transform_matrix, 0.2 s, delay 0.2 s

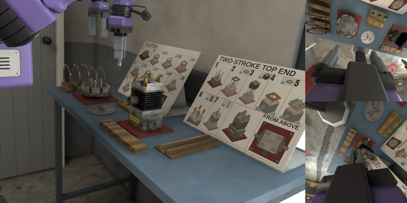R 428 -69 254, 0 1 -100, 79 61 1, 11. L 487 204 304, 0 0 -100, 0 -100 0, 94. Base. Camera -61 -867 371, 61 75 -28, 79 -61 8
right matrix: -0.610 0.792 0.003 0.428 0.792 0.610 0.007 -0.069 0.003 0.007 -1.000 0.254; gripper: 0.011
left matrix: 1.000 -0.002 0.001 0.487 -0.002 -1.000 -0.002 0.204 0.001 0.002 -1.000 0.304; gripper: 0.094
base: 0.000 0.000 0.000

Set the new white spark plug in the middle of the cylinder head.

right matrix: -0.988 0.155 0.006 0.500 0.155 0.988 0.001 -0.115 -0.006 0.002 -1.000 0.266; gripper: 0.000
left matrix: 1.000 -0.001 0.001 0.488 -0.001 -1.000 -0.001 0.204 0.001 0.001 -1.000 0.304
